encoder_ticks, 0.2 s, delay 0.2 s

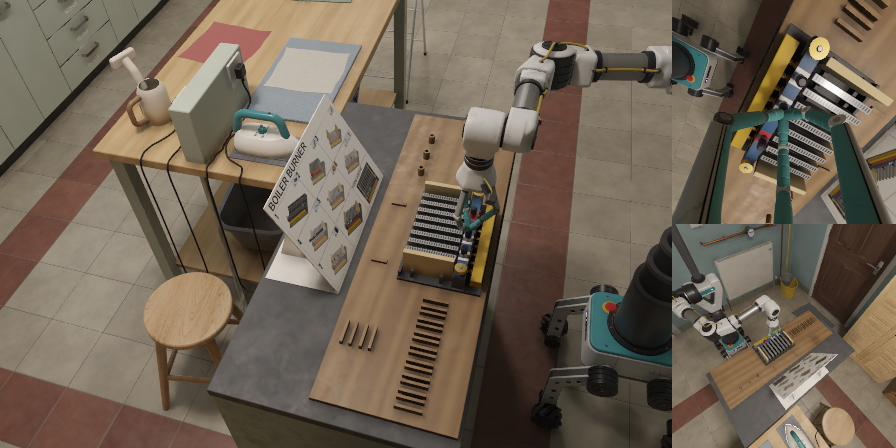R joints 97 -8 -79 79 90 -101 88, 541 229 120, 1 0 -100, 100 -2 1, 0, tips 0 -6 199, 3 3 200, -6 2 200. Torso joints 296. Base. Camera 485 1201 1202, 25 -62 -74, -95 -29 -7
3155,1953,1144,2944,3072,902,3052,0,0,-6,199,3,3,200,-6,2,200,296,0,0,2048

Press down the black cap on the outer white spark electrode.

3163,1881,1143,2849,3063,906,3029,0,0,-1,198,-3,0,198,0,-1,198,296,0,0,2048
